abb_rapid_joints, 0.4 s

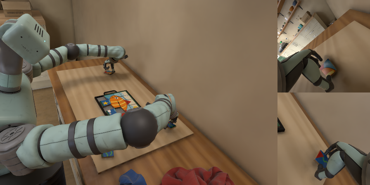R joints 124 60 -115 87 99 -42 57, 681 -182 48, 0 0 -100, 97 23 0, 20, tips 13 16 91, 14 61 92, 5 37 53. L joints 98 58 -82 48 118 -133 171, 642 463 29, 0 0 -100, 41 -91 0, 34, tips 13 -7 92, 13 -71 93, 6 -36 62. Torso joints 125. Base. Camera 189 -632 627, 47 70 -54, 86 -50 10
T_ROB_R: MoveAbsJ [123.6,60.2,-115.2,87.3,98.8,-42.1,57.0], vmax, fine, tool0;
T_ROB_R: g_MoveTo 20.3;
T_ROB_R: Set_thumb [13.3,16.3,90.5];
T_ROB_R: Set_index [13.7,61.0,91.6];
T_ROB_R: Set_middle [5.3,37.5,53.2];
T_ROB_L: MoveAbsJ [97.8,58.5,-81.8,48.2,117.6,-132.9,170.9], vmax, fine, tool0;
T_ROB_L: g_MoveTo 33.9;
T_ROB_L: Set_thumb [12.8,-7.3,92.4];
T_ROB_L: Set_index [12.6,-71.3,93.3];
T_ROB_L: Set_middle [5.6,-36.4,62.2];
Set_torso [124.5];
Set_base [0.0,0.0,0.0];

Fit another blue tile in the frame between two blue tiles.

T_ROB_R: MoveAbsJ [131.1,51.0,-123.6,88.1,95.8,-57.1,100.9], vmax, fine, tool0;
T_ROB_R: g_MoveTo 5.1;
T_ROB_R: Set_thumb [13.5,21.8,89.0];
T_ROB_R: Set_index [14.8,54.0,89.7];
T_ROB_R: Set_middle [5.3,37.1,53.5];
T_ROB_L: MoveAbsJ [98.0,58.7,-81.8,48.5,117.7,-133.1,171.1], vmax, fine, tool0;
T_ROB_L: g_MoveTo 33.8;
T_ROB_L: Set_thumb [12.8,-7.8,93.0];
T_ROB_L: Set_index [12.3,-71.4,93.8];
T_ROB_L: Set_middle [5.6,-36.4,61.7];
Set_torso [123.7];
Set_base [-0.1,0.1,0.0];
